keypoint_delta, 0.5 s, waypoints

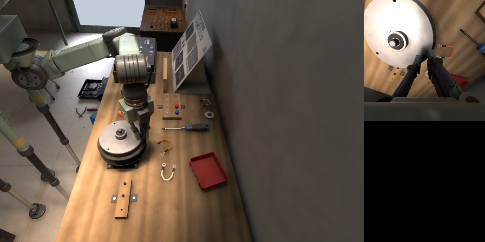R -103 516 418, 0 100 0, 81 0 59, 14. Camera 636, 5 73 68, 100 -7 0

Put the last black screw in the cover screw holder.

R502499506535500495468500507
